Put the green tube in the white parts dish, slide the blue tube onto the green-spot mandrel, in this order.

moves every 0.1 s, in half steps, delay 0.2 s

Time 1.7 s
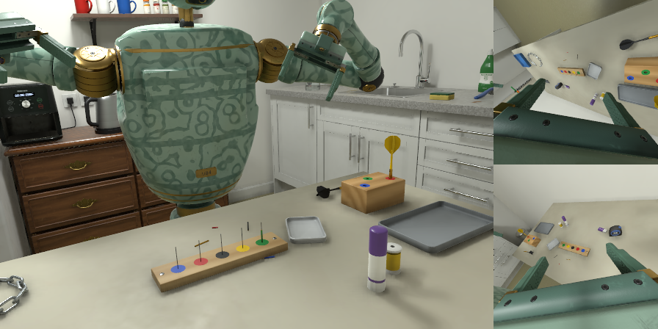C515 R421502398578554470456514411110e330488468 L532519469457573447589544488110e591519548

hold
L497504492497504497500
L492510480493508490487
L482524456490512487500
L472538429489514486484
L463548412489514486500
L459552405490512487485
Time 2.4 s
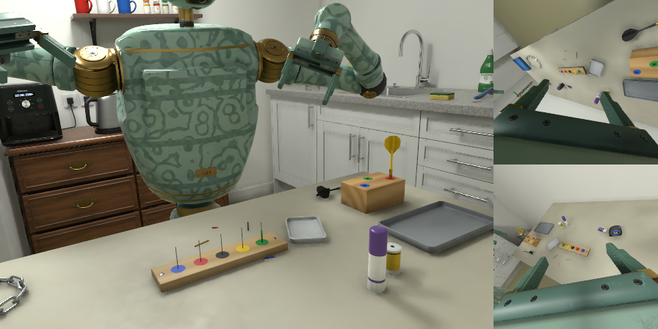C515 R421502398578555469456514411110e330488468 L528525460459573446591535478081e589527534

L458556404490510487500e448568402
L458558404490510487485e438568412
L458560404492510489500e434564425
L460562404492510489483e429560435
L460564407490510487500
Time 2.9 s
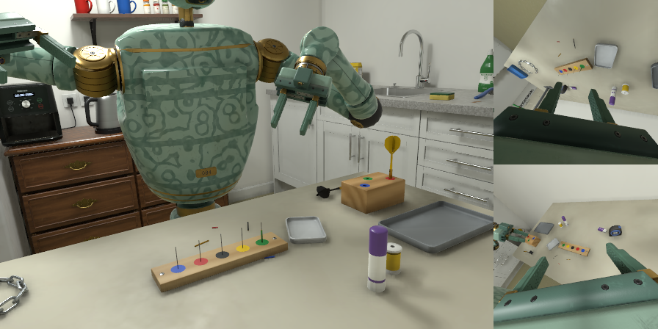C515 R421502398578555470456514411110e330488468 L516541434462574445591521465051e575544508

L460566409490510487484
L466566418490510487500
L472562432490510487500
L482554453490510487500
R500498503 L492540475492508489500
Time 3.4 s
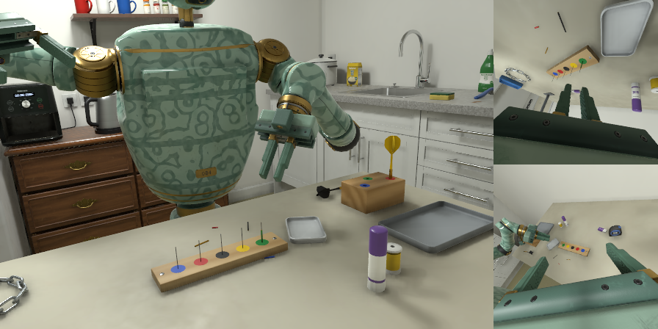C515 R420502398578555469456514411110e330488468 L506559411464575444588507454018e557555496

L499524490493506493500
L500510497497502497500
hold
hold
hold
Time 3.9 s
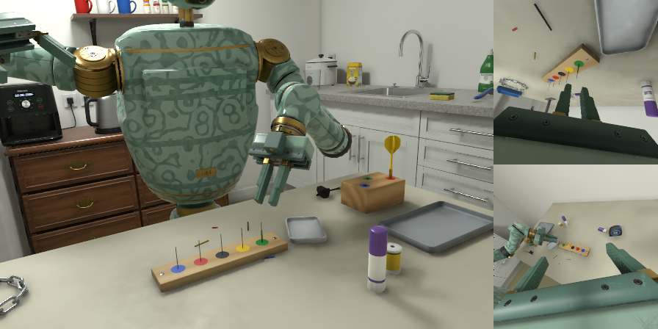C515 R420502398578555470456514411110e330488468 L505565407466574442586500449018e554557496

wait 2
L500510500
L497524497
L496534496e484518510
L494540497e483520511
L496544496e486518511
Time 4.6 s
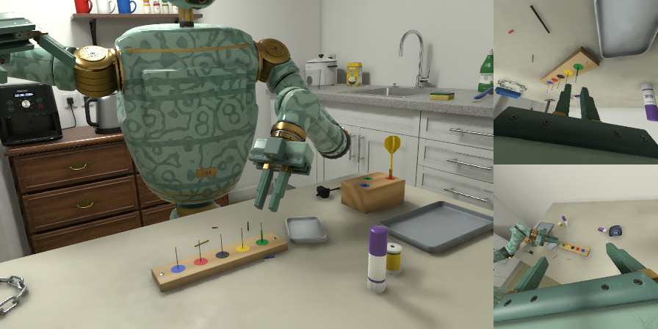C515 R420502398578555470456514411110e330488468 L504571406466574442586500449018e552559497

L496542496499502499500e487514510
L497532494e489510506
L496522496500500500500
L499512499
hold
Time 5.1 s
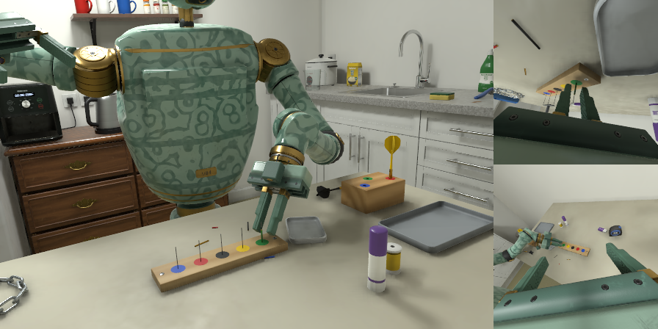C515 R420502398578555470456514411110e330488468 L503579405466574443586500449018e549563500

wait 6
L500498500
hold
hold
L499498501500500500482
hold
hold
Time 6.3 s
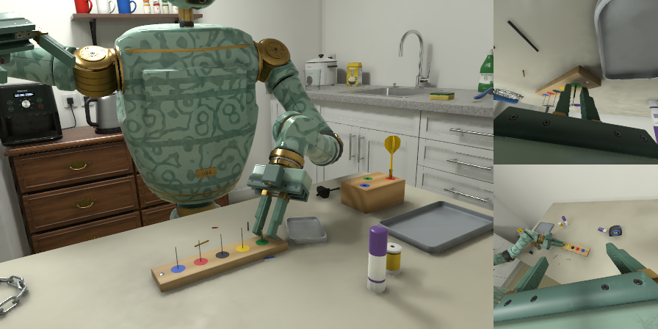C515 R420502398578554470456514411110e330488468 L503580405466574443586500449018e549563500

hold
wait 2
L501494501
L501488501
L500482500
L500478500
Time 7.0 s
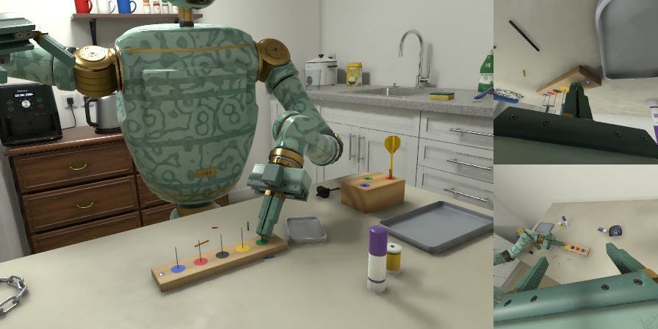C515 R420502398578554470456514411110e330488468 L503579405466574443586500449002e549562499

L499476501
L499474501
L500470500
L500468500
L499466501e501490487
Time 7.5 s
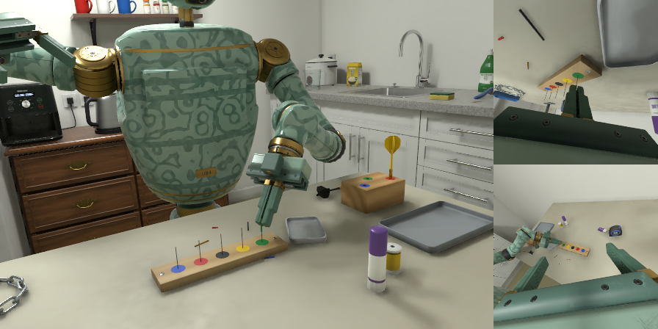C515 R421502398578554470456514411110e330488468 L503573405466574442586500449002e551560497

L500468503501498501500e500490489
L501482504507486510500e497496494
L504496507514470520500e496506501
L506504511518456530500e492512506
L507504513523448537500e489514508
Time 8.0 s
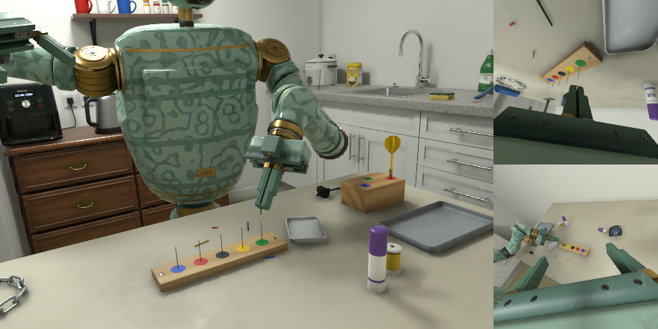C515 R420502398578554470456514411110e330488468 L503566405467575443589506456002e551558495

L510506516527442541500e486516511
L513508518530436544500
L514510520528432545500
L517510520528430545500
L521510521528430545500e483520517
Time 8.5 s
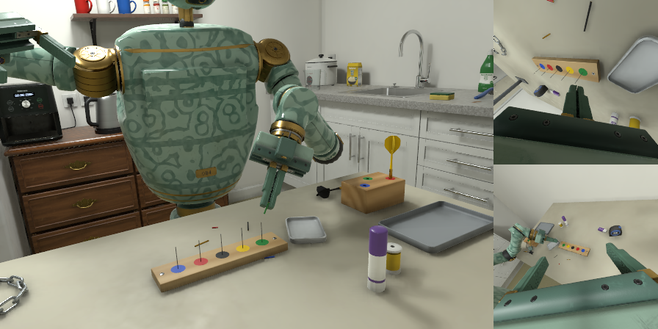C515 R420502398578554470456514411110e330488468 L506568409469577444589545512002e548563499

L524512521527430547500e480522520
L525512520527428547500e483520520
L525512520527428547500e483516517
L524510518525430545500e482516516
L525510517524428544500e480516514
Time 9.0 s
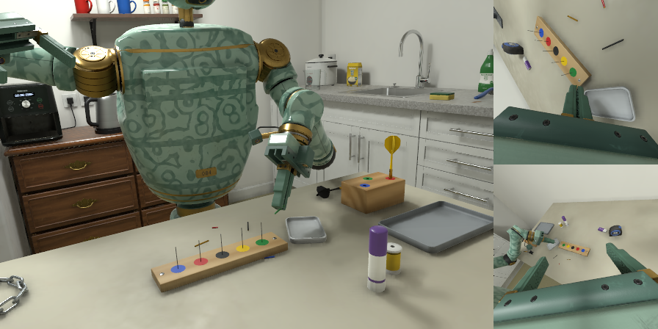C515 R421502398578554470456514411110e330488468 L512571415473579444534562571002e543568504

L527512516524426544500e479514513
L525510514524428544500e476512510
L523508511524428544500e475512506
L521508510521430541500e472512503
L518506507518434538500
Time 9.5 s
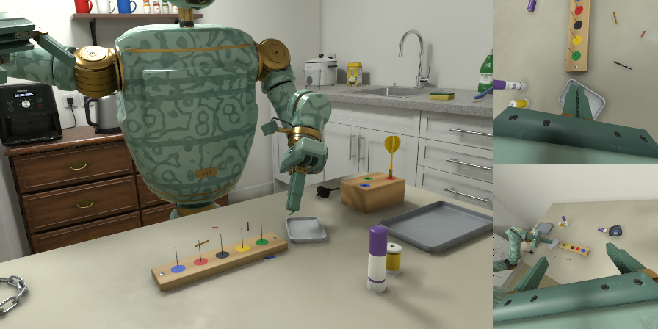C515 R420502398578554470456514411110e330488468 L519574419477581446457541580002e537572508

L514504506517440537500
L511502503514448531500
L507502501511458523500
L503500500507470516500
L500500500504482510500
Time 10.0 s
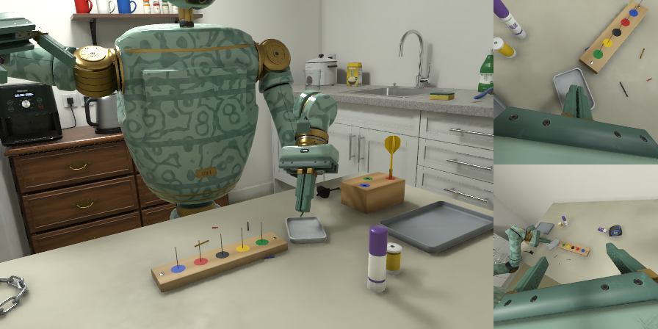C515 R421502398578554470456514411110e330488468 L523575420480583447411508546002e531574507

hold
L501498501
L501498501500500500500
hold
hold
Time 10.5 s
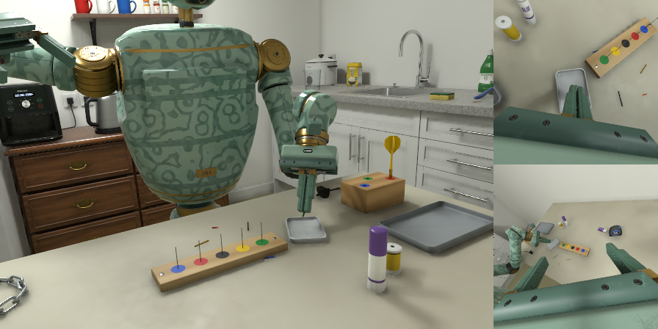C515 R420502398578554470456514411110e330488468 L523575420481583448406501535002e530574507

L497508500
L497516500
L497522500e492506511
L496526501500502500500e490506513
L499522501
L499518501
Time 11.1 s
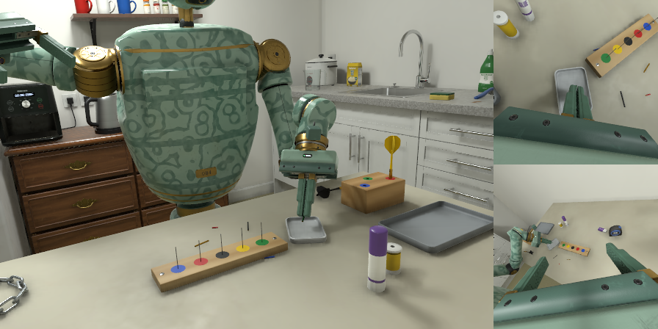C515 R420502398578554470456514411110e330488468 L523579420481583448407501535002e528575509

hold
L500502500501500501512
hold
hold
hold
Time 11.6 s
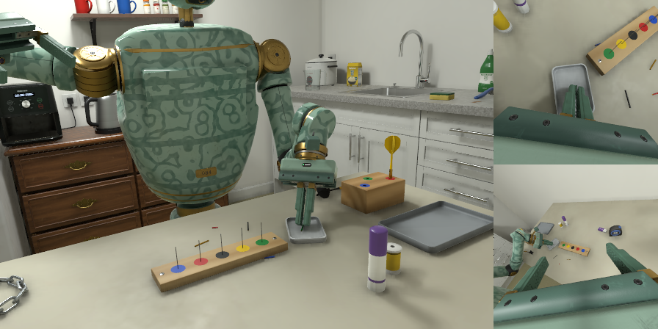C515 R420502398578554470456514411110e330488468 L522583420480583448407500536014e528576510

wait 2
L501494501
L500488503
L499484501
L499478499501496501500
L494468489516484504500
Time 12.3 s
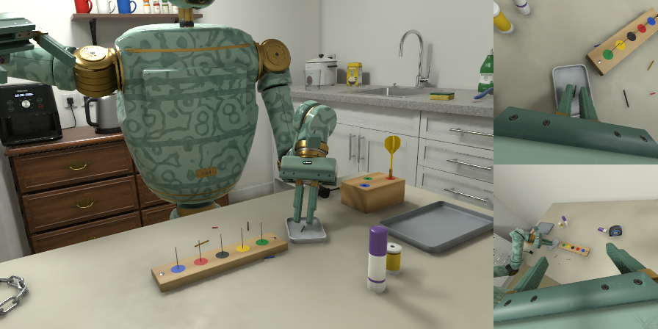C515 R421502398578554470456514411110e330488468 L522580420480583448407500536014e528575509

L489460475530468510503
L475462452538458510500e465444394
L460472435540454508507e484426394
L451482425538452504500e506412401
L451492425537454500504e513402408
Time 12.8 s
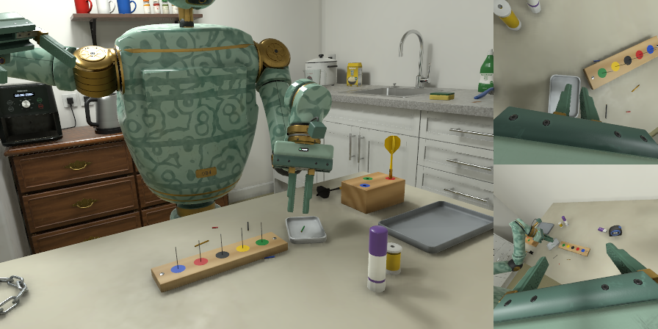C515 R420502398578555470456514411110e330488468 L517572410487594467401488505024e523563488

L456504434534454500500e506396418
L462514442531452497500e493390428
L475516460527458496500e479404445
L490516479520466494500e472426463
L497510492510480496500
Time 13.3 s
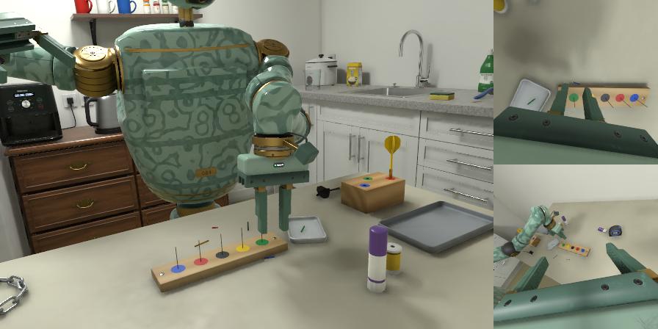C515 R420502398578555469456514411110e330488468 L507573394498600496408497460028e521535466

L500504497503492500500
hold
hold
hold
hold
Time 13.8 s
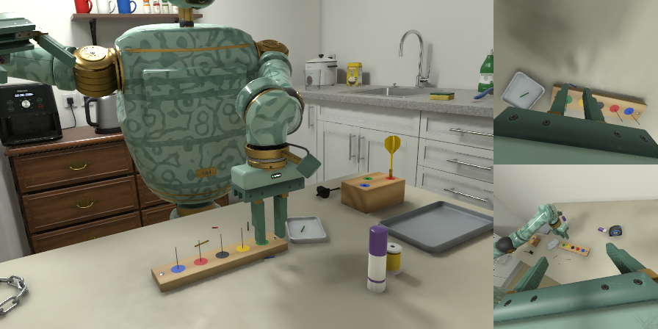C515 R421502398578555470456514411110e330488468 L506575393500600501412501452028e519529464

L501510501499500499500
L503524503
L503534506
L503536506
L500532506
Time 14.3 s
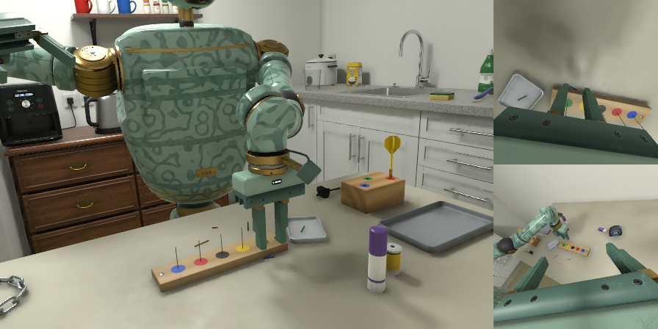C515 R420502398578554470456514411110e330488468 L507579394501600500412501452028e519532465

L499526504
L499514504
hold
hold
hold
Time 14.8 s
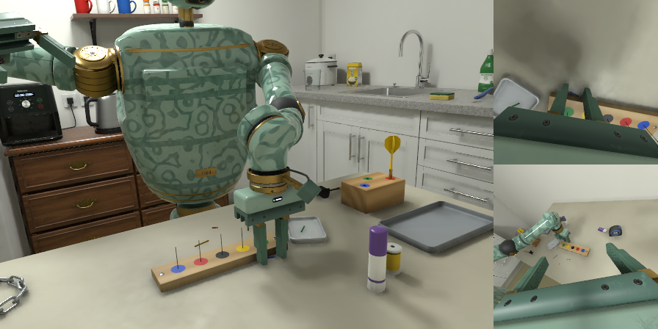C515 R420502398578554470456514411110e330488468 L507585395501600500412501452028e519535466

L500500500
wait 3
L500500503
L500502506
L499504504
L499504501
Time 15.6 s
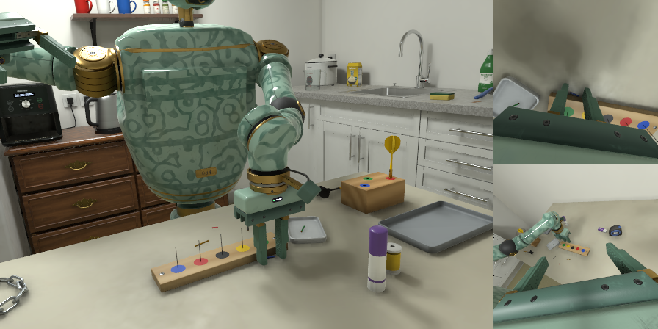C515 R420502398578554470456514411110e330488468 L507585395501600500412501452028e519535466

hold
hold
hold
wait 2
L500502503
L500502503500498500486
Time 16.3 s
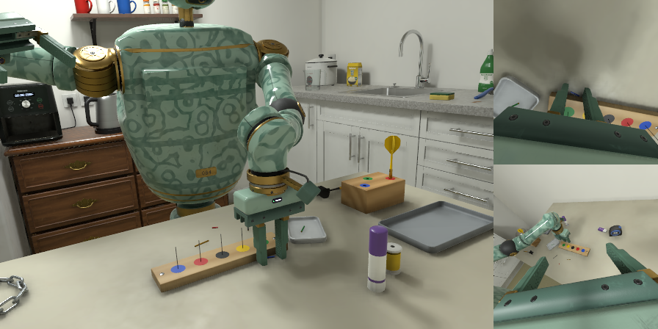C515 R420502398578554470456514411110e330488468 L507586395501600500412501452028e519535466

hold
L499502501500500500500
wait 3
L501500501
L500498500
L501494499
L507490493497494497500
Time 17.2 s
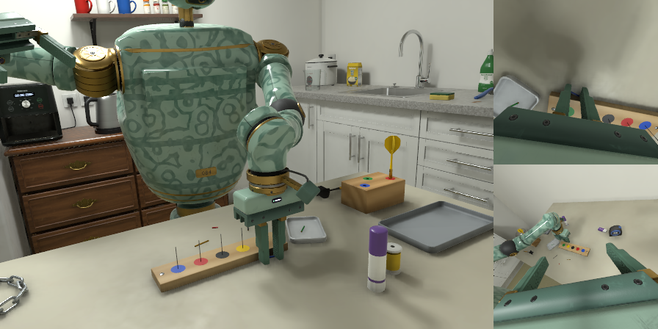C515 R420502398578554470456514411110e330488468 L507586395501600500413501451018e519536467

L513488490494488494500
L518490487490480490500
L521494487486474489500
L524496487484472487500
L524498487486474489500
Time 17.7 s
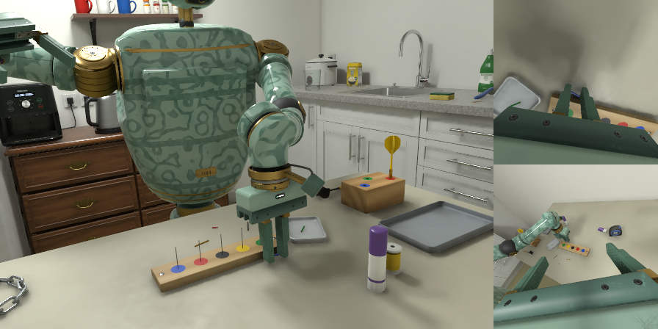C515 R420502398578554470456514411110e330488468 L510584393506600495419502441019e520536467

L520500489489478492500
L516500493492486494500
L510498496494492497500
hold
hold
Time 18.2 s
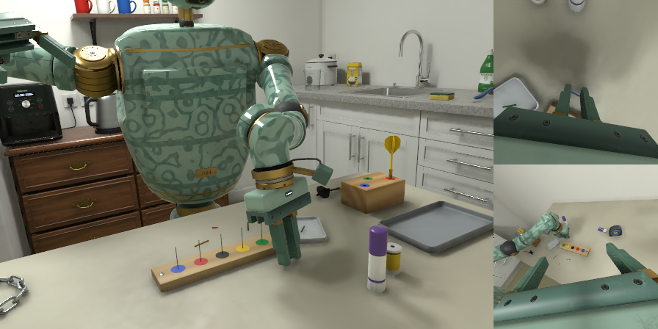C515 R420502398578554470456514411110e330488468 L515583390516598487432501427018e522538468

hold
hold
L499504501
L499510501
L499510501
hold
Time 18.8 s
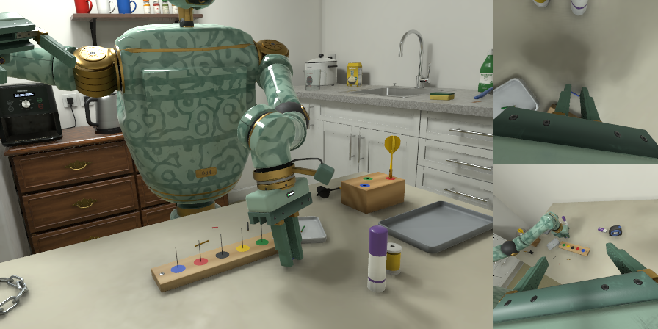C515 R420502398578554470456514411110e330488468 L515585390516598487433501426018e522538468

L501502501
L501500501500500500510
L501500501500500500509
hold
L500500500
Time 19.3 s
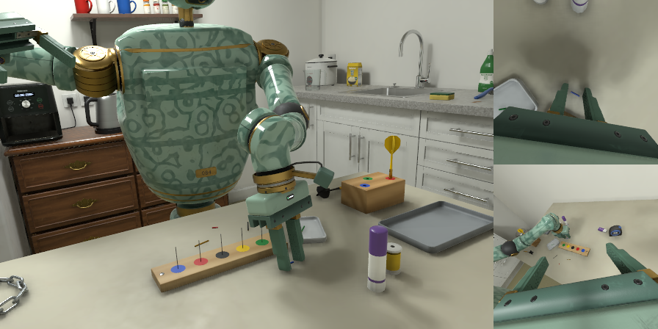C515 R420502398578554470456514411110e330488468 L515585390516598487432501426027e522538468

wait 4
L500496500
L500490500
L500484500
L500480500499504501500
L499478499499526507500
L499480499497552514497
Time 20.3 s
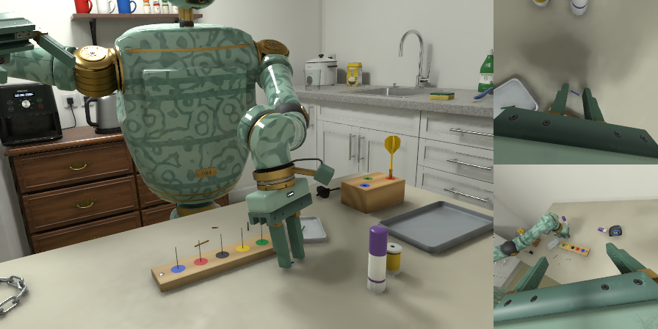C515 R420502398578554470456514411110e330488468 L515583390516598486432501427027e522538468

L496480499492570517500
L494478497486580520497
L493478496480584520500
L492480497475584520496
L492482500467584516500
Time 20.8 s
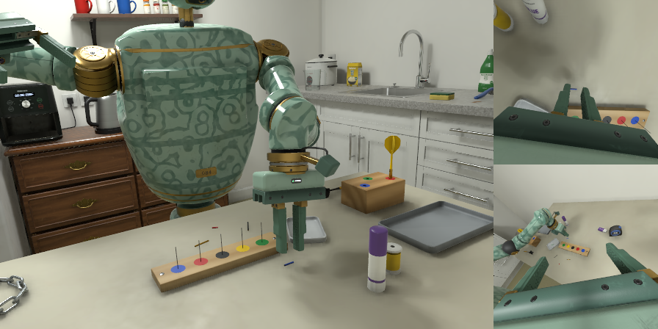C515 R421502398578554470456514411110e330488468 L514577389491597477404485476021e532542472

L493484501460582514497
L493488501456578513500
L496492501453574510500
L496496504452568508500
L497500506453558507500
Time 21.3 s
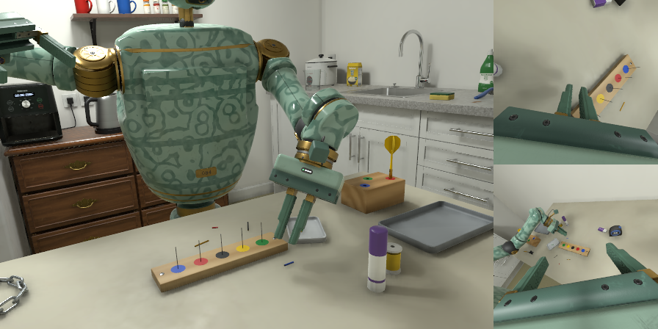C515 R420502398578554470456514411110e330488468 L511573388455583467420478556014e539547478

L499502504463540506500
L500502503475524503500
L499502501487512501500
L500500500496504501500
hold
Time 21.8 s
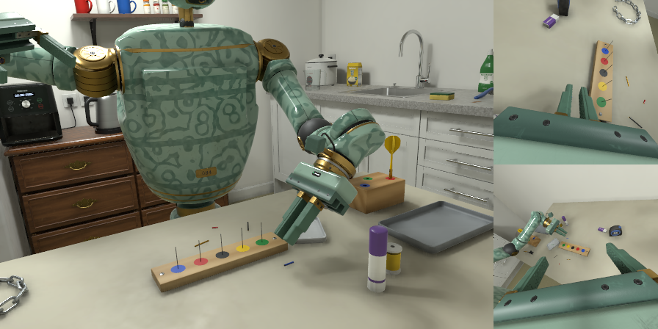C515 R421502398578554470456514411110e330488468 L511574389436568464450499587014e540551480

hold
hold
L499510501
L500522503499500499500
L501532501
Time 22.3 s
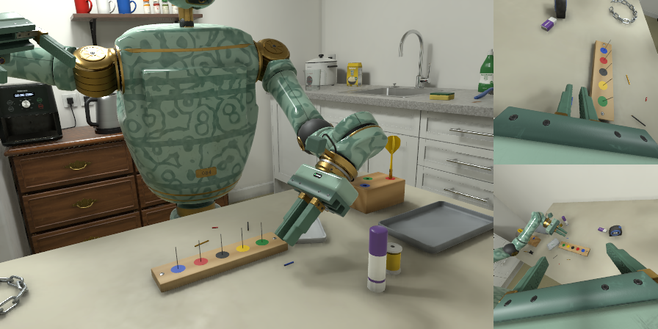C515 R420502398578554470456514411110e330488468 L511575389435567464451500587014e540551481

L501536501
L500532500
L500524500
L501516501
L501510501
